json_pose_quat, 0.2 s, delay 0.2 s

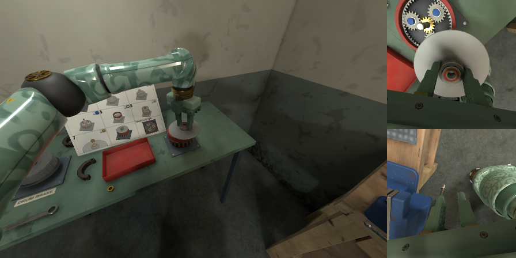R 205 -484 154, -1 -1 -100, -91 41 0, 21. L 555 114 178, 0 1 -100, -41 -91 0, 39. Base. Camera 175 14 484, 76 13 -64, 17 -99 0
{"right": {"position": [0.205, -0.484, 0.154], "rotation": [0.005, 0.542, -0.840, 0.003], "gripper": 0.021}, "left": {"position": [0.555, 0.114, 0.178], "rotation": [0.003, -0.977, 0.211, 0.002], "gripper": 0.039}, "base": [0.000, 0.000, 0.000]}

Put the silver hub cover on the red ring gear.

{"right": {"position": [0.205, -0.483, 0.155]}, "left": {"position": [0.565, 0.082, 0.164], "rotation": [0.001, -0.978, 0.208, -0.002], "gripper": 0.029}}
